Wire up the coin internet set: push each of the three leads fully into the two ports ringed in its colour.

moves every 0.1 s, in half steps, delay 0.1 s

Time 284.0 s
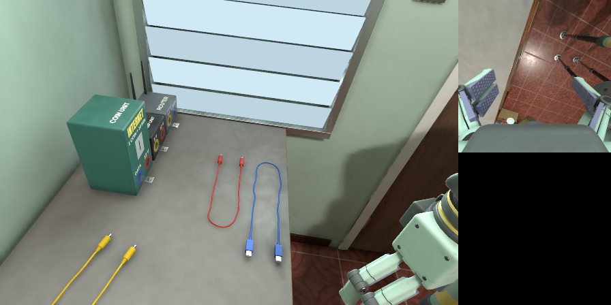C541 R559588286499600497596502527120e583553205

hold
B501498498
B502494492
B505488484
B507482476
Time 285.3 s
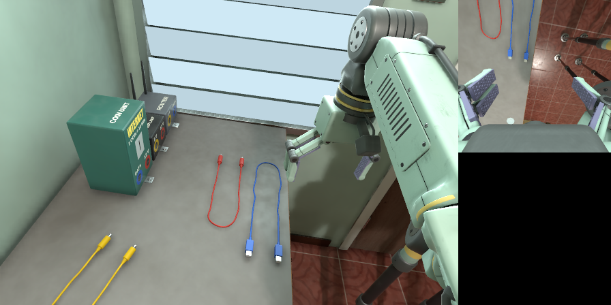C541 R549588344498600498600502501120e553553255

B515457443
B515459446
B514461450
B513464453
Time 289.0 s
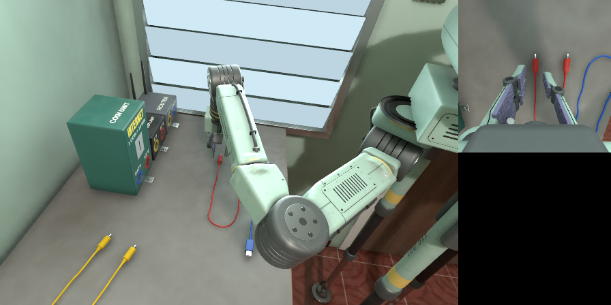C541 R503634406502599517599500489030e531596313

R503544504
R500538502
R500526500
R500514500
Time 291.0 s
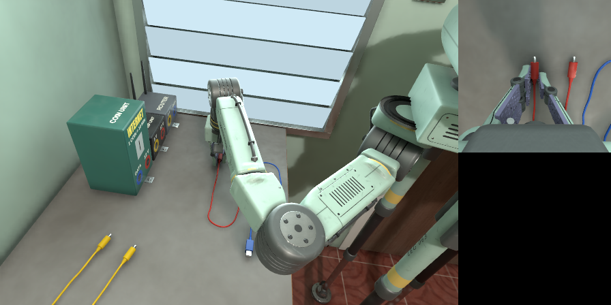C541 R503641407501599517600500491013e532600313

R468442484498446511500
R457450479497436517500
R451460477499430518500e511448494
R447470475503428518500
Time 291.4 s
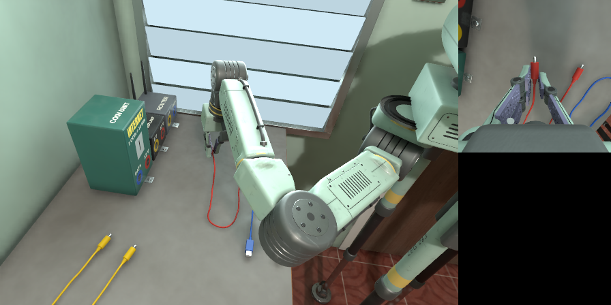C541 R496629403486598513595509531013e532591312

R446484473506428511500
R449496475509428504500
R449512475509426496500e496498503
R450524475510426490500e493504505
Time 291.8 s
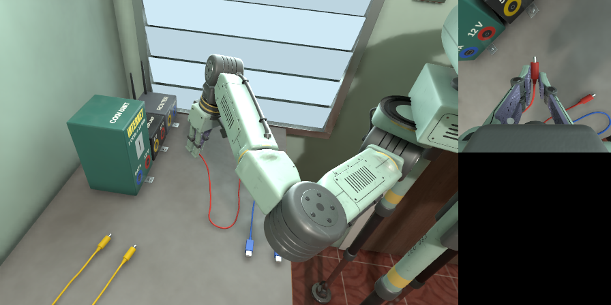C541 R485626398475597507565511575013e534586312

R449532477510430488500e488508512
R445538480510434486500e483514517
R447534488506452491500
R452528493503468495500
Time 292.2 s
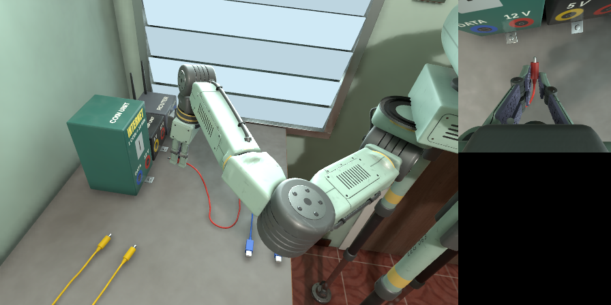C541 R474633393482598503522501597013e531587314

R465516498502486498500
R478506502
R488498502
R492498501
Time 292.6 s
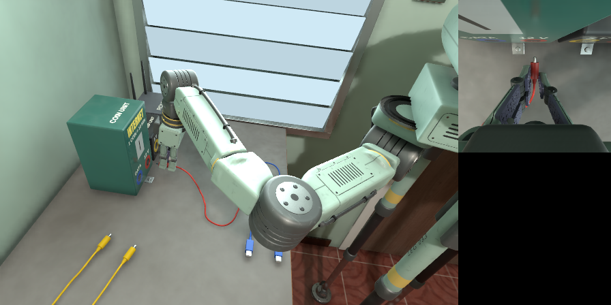C541 R467636393484599503513499599013e528589318

hold
hold
hold
R498500500500498500500
R492500500
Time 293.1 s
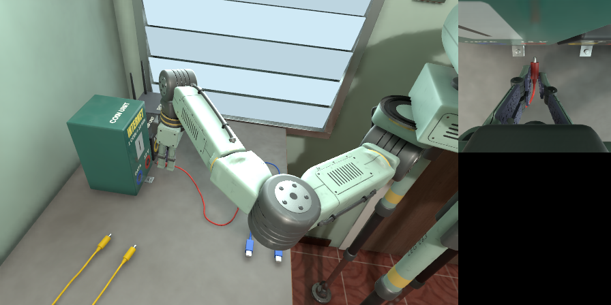C541 R467636393484599503513499599013e528589318

R489498498498498500500
R490498500
R490500502
R488500502
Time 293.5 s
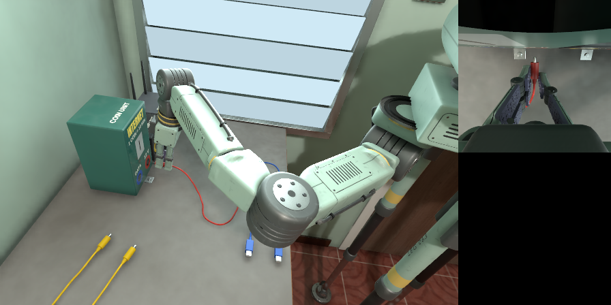C541 R465636393484599502512500599013e527589319

R488500500
R488500500500500502500
R488502502
R488502502501500504500
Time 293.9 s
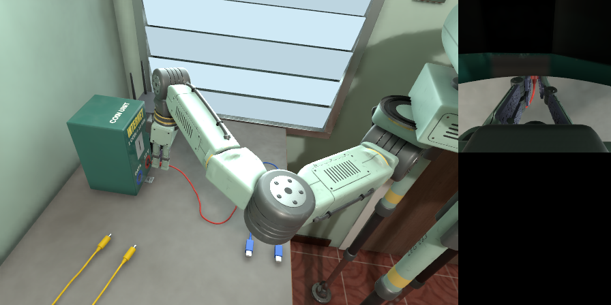C541 R462636393483599502512500599013e526589321

R490502502
R486500503501500504500
R482502503
R480502502501500506500
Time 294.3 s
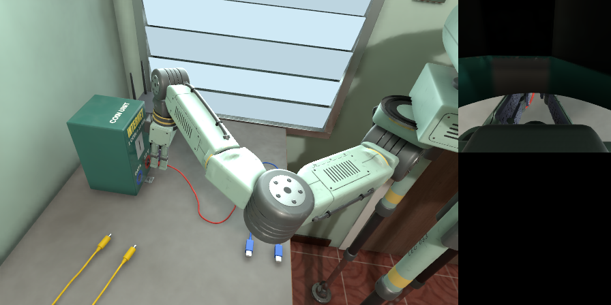C541 R461636394482598502512500599013e526590321

R480502504e498498502
R478502504e498498502
R480502504501500506500e498498502
R480504504
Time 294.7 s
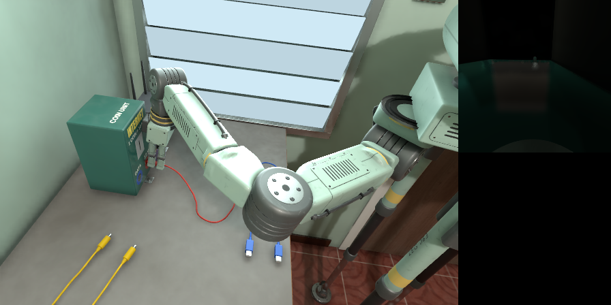C541 R459636394482598502512500599013e525589322

R476504502503500507500
R474504503
R500502500500500498500
hold
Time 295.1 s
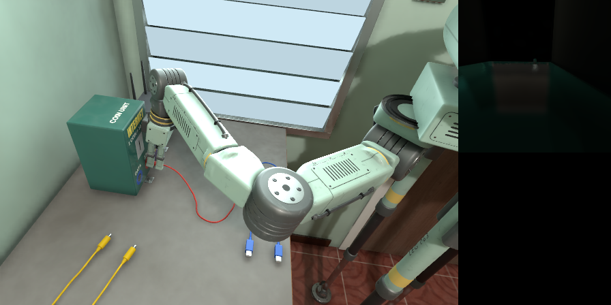C541 R459636394480598502512500599013e525589322

hold
hold
hold
hold
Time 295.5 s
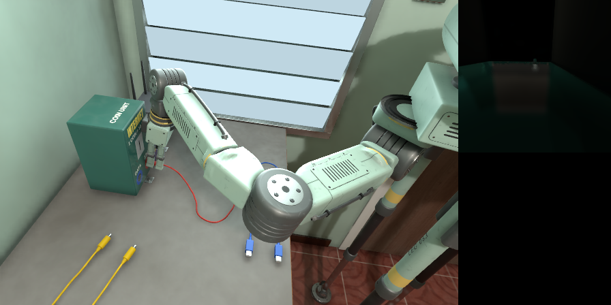C541 R459636394480598502512500599013e525589322

hold
R502502502
hold
hold
R504502499499500496517
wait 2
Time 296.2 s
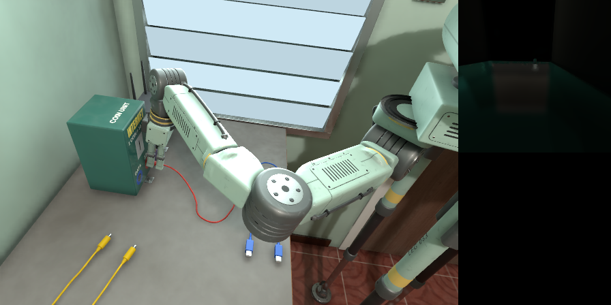C541 R459636394481598502512500599014e525589322

hold
hold
hold
R502490500
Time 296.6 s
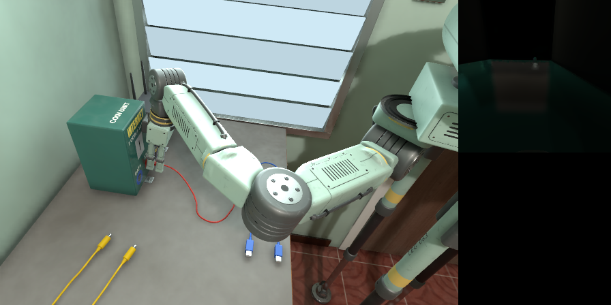C541 R459636394482598502512500599030e525589322

R508470500
R528460499500502502500
R558464495498506502500e523478471
R587470496496520503500e533480459
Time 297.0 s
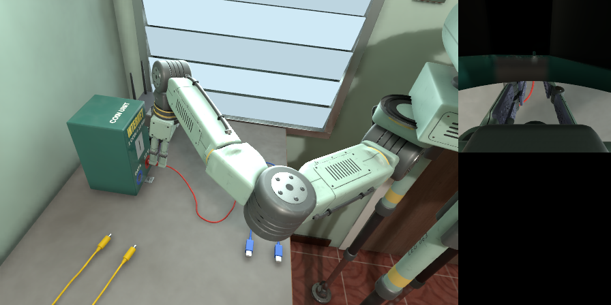C541 R463631394481598502513501599030e526587321

R607472504495540505500e538486454
R612476513492560510500e537492458
R601482520488574510500e529496468
R590492524485580507500e517496483
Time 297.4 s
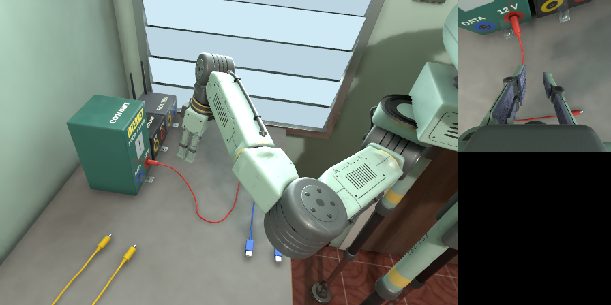C541 R485625395476597504543507590030e533584312

R588498526486584503500
R584506527487582496500
R584512527490582488500
R582518527492580481500e489526506
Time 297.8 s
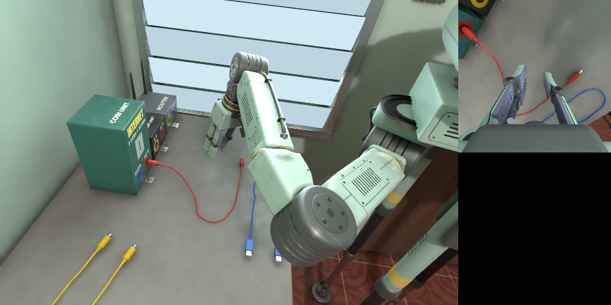C541 R503625400478597508585515550030e536585309

R580524524496578478500e488530510
R569530520498568480500e487540508
R552536517501552486500e490542510
R530530511502532489500e495530505
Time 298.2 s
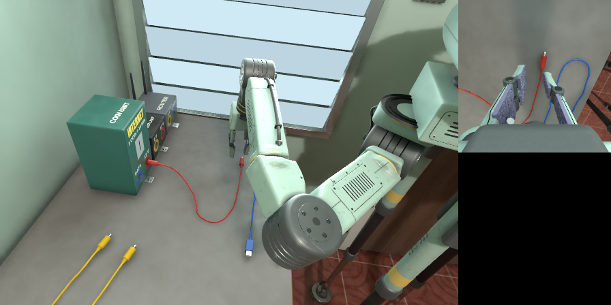C541 R518630405497599512600503500030e534591311

R515516505
hold
hold
hold
R498514498
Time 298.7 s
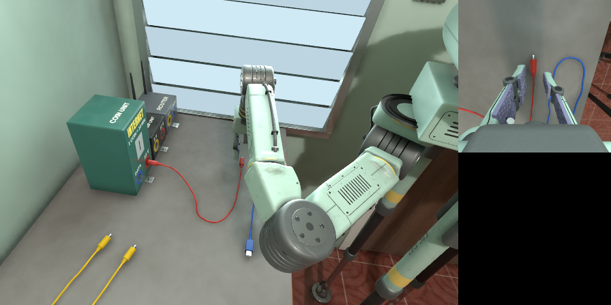C541 R521633406501599513600500491030e533595311

R498530498
R500540498
R500542500
R500536500
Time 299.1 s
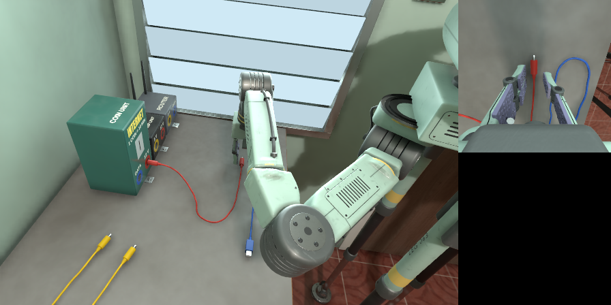C541 R521640405501599513600500491030e534600311

R500526500
R500514500
R500504500
R500504500500500500470
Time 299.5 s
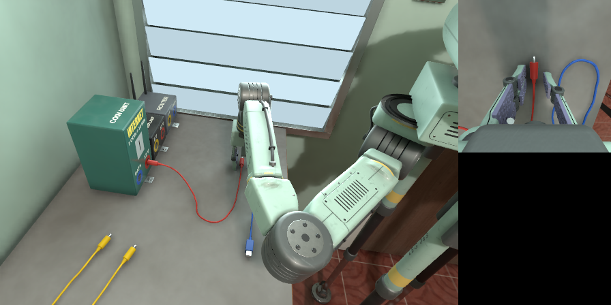C541 R521644405501599513600500491030e534602310

hold
hold
hold
hold
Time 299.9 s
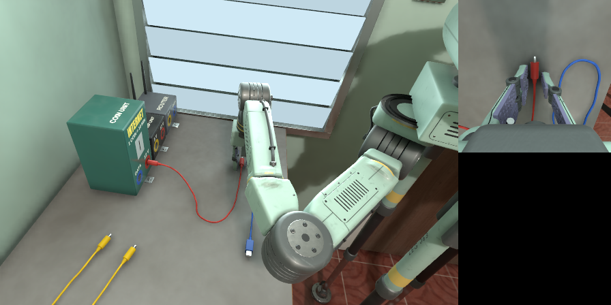C541 R520644405500599513600501491020e534602310

hold
hold
hold
hold
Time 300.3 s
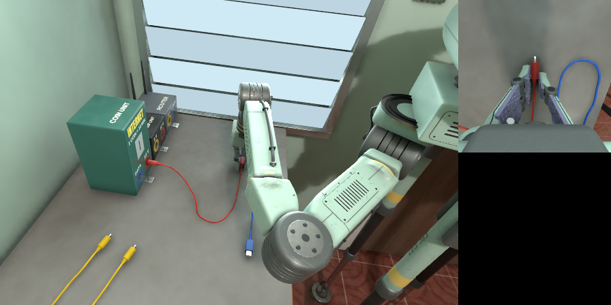C541 R521644405500599513600501491013e534602310

hold
R500488500
R498470502502498500500
R487452507500482502500
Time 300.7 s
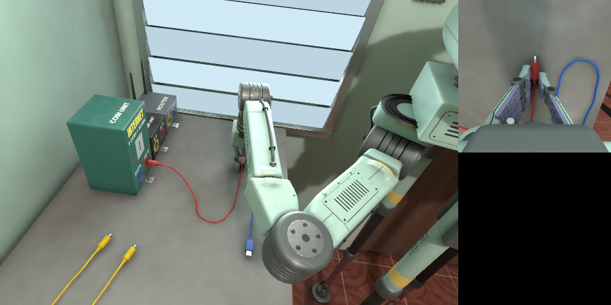C541 R521643405501599513600500491012e534602310

R474444513501464506500
R453444523502446512500e483438519
R436452530505434515500
R427462534507428517500
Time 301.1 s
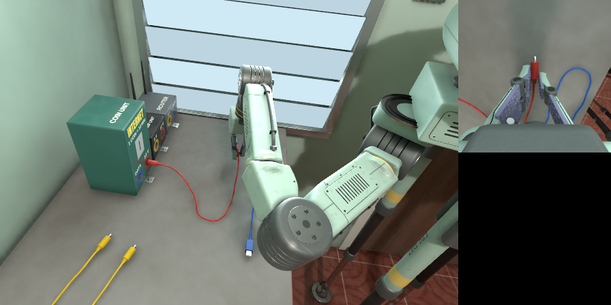C541 R515633408494599513599505514012e532593313

R423472537511426514500
R425488536510428508500e473470542
R425500536510426500500e470478548
R425514536509426492500e466490557
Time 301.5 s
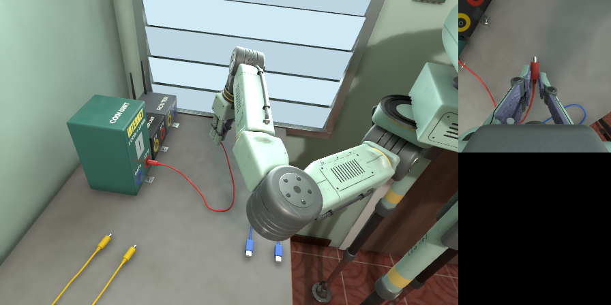C541 R500627415478597511578510562012e526585321

R427524534508428486500e465502562
R427532532505428485500e465510564
R426536530503432483500e466512569
R433534525500452488500e474512558
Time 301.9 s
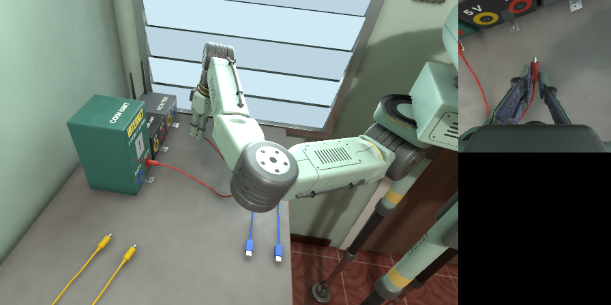C541 R482632424484599504530501595012e517585337

R446526516499472494500e485510537
R465514507500488500500
R476504504
R486502503
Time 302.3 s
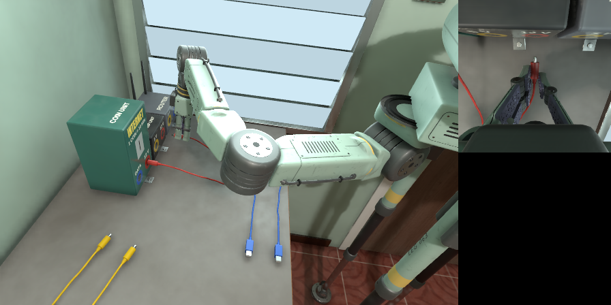C541 R473636427488599501512500599012e515586343

R492502501500500500500
hold
hold
hold
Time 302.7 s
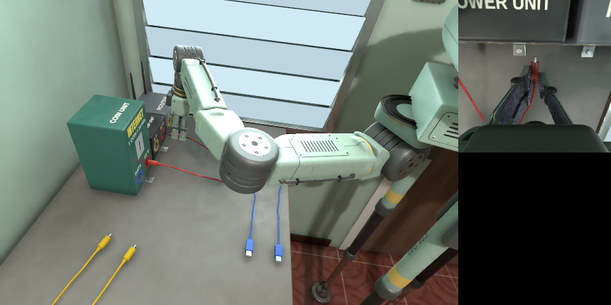C541 R471636427488599501512500599012e515586344

R498500500
R492498500500498500500
R490498500
R490498502
R488500502
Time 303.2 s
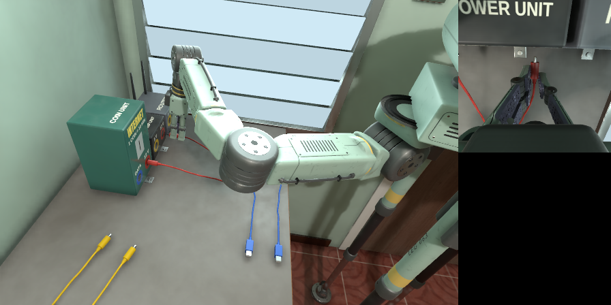C541 R469636427488599501511500599012e514586345

R488500500
R488500500
R490500502
R488500502
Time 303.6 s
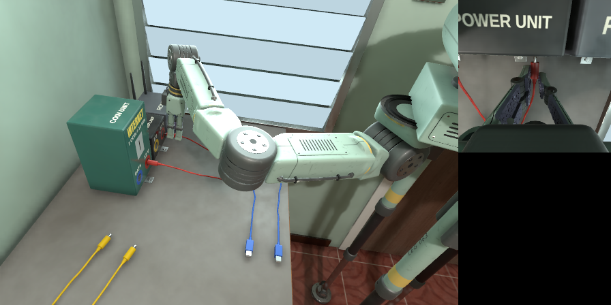C541 R467636427488599501511500599012e514586346

R488500502
R488500502
R488502500
R486502501
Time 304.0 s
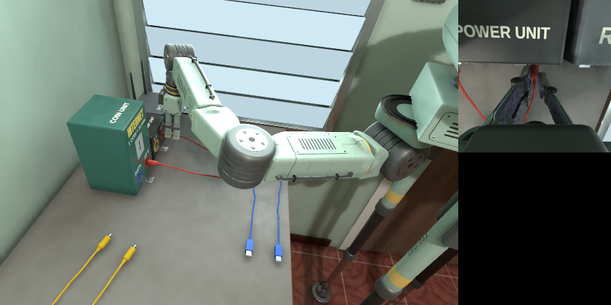C541 R465636428488599501511500599012e514587348

R484502501501500504500
R482502501
R484502501
R482502501
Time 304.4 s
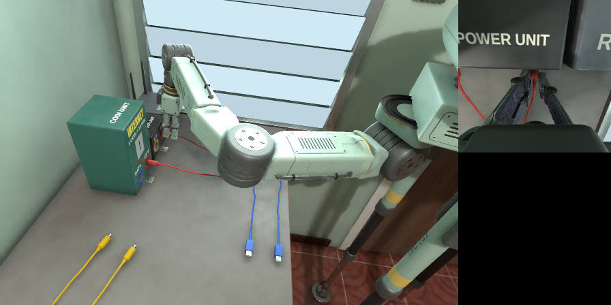C541 R464636428488599501511500599012e513587348

R480502502501498506500
R476502502
R474502503501500508500
R476502502e500492502
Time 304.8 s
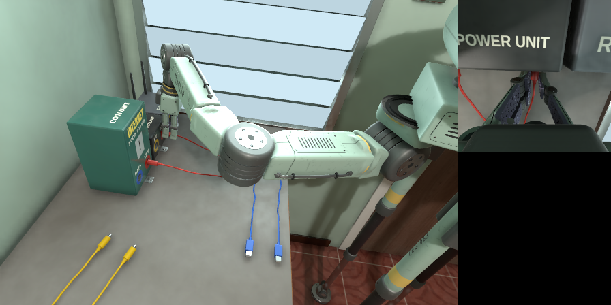C541 R463636428489599500510501599013e513587349

R498502500500500500500
hold
hold
hold
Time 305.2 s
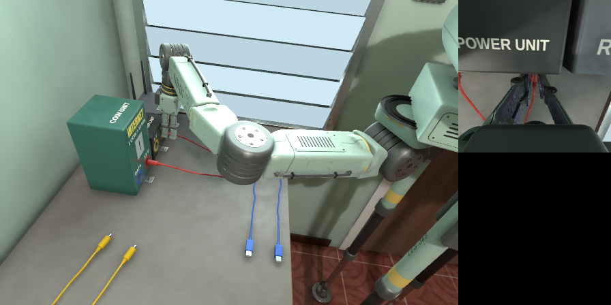C541 R463636428489599500511501599012e513586349

hold
hold
R500502500
R502502500
hold
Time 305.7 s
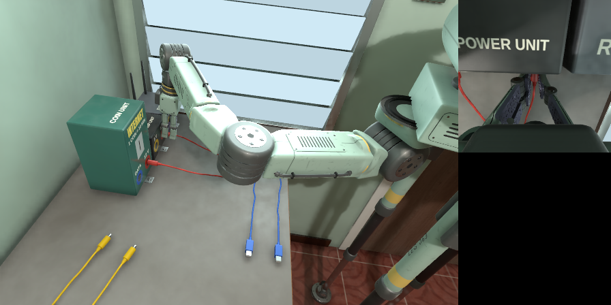C541 R463636428489599500511501599012e513586349

hold
R502502500500500498518
hold
hold
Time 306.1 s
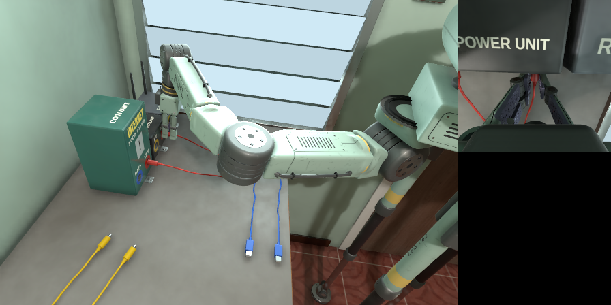C541 R463636428489599500511501599016e513586349

hold
hold
hold
R504488499
R510470498
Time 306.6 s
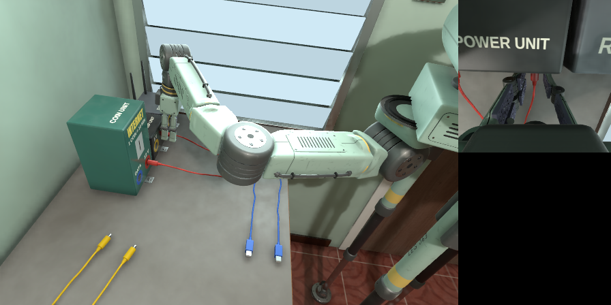C541 R463636428489599500511501599031e513586349

R518458486498506502500
R526456465497520505500
R523464437496532509500
R513474408494540511500
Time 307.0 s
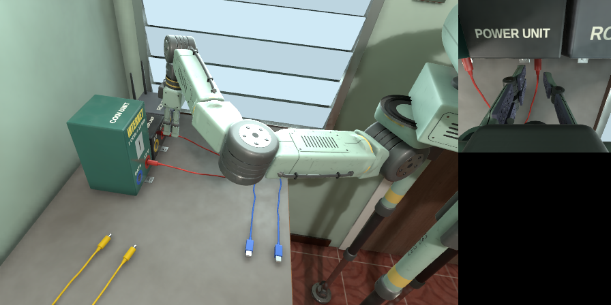C541 R467629425487599500517502599031e515583345

R504484389492544514500e548498397
R498490380492544514500e557500394
R494492383490544514500e561504403
R490492380486546515500e565508411
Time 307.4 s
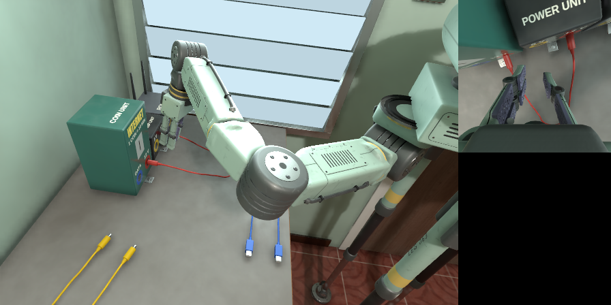C541 R468625403478597501545509589031e524582325

R488494382482552514500e564510421
R484494385479556510500e563502433
R479498386475564507500e560502442
R475498387470570504500e551498456
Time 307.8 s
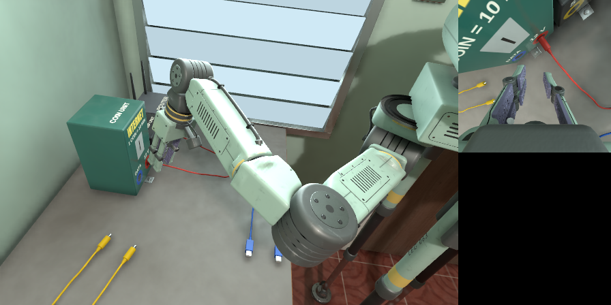C541 R466623379468595500572524565031e538584308

R470500396469572500500
R465502399469572496500
R455508403475570488500
R443514405482568479500e482498514
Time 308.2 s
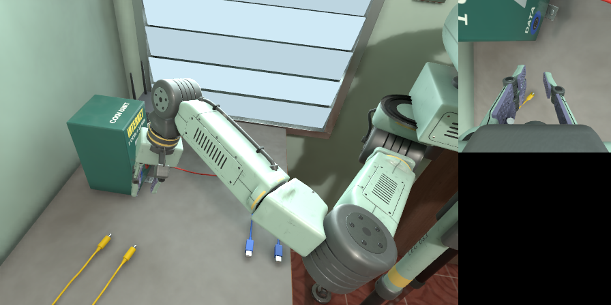C541 R459623356467594497593533516031e546585300

R437520416492558471500e458496534
R440522438502540467500
R442524454508528468500
R451530465509522472500
